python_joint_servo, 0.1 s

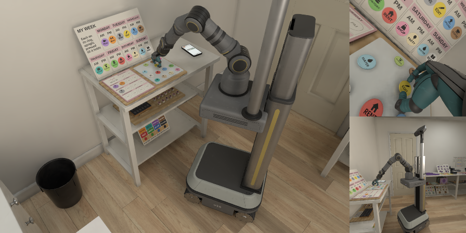R joints -19 42 -36 106 47 7 -14, 546 -126 24, 0 0 -100, 83 -56 0, 15, tips 14 19 91, 14 57 92, 5 37 56. Torso joints 501. Base. Camera -86 1085 877, 29 -67 -68, -92 -39 -1
arm.servo_j([-0.337, 0.737, -0.635, 1.849, 0.825, 0.120, -0.236])
arm.gripper.move(0.015)
arm.move_thumb(0.014, 0.019, 0.091)
arm.move_index(0.014, 0.057, 0.092)
arm.move_middle(0.005, 0.037, 0.056)
torso.move(0.501)
base.move(0.000, 0.000, 0.000)

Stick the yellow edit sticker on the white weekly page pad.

arm.servo_j([-0.530, 0.753, -0.712, 1.849, 0.809, 0.154, -0.157])
arm.gripper.move(0.000)
arm.move_thumb(0.014, 0.020, 0.090)
arm.move_index(0.015, 0.052, 0.090)
arm.move_middle(0.005, 0.037, 0.055)
